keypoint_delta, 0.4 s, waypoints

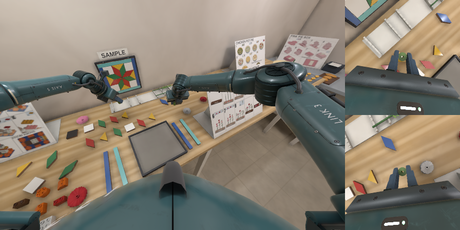R 12 439 532, -12 87 48, 97 0 25, 20. L -305 415 519, 21 87 45, 91 0 -42, 21. Base. Head 0 46. Camera 535, 0 72 70, 100 0 0

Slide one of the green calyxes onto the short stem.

R521345494499500496480500497 L500500500492501504509501496 B500500500
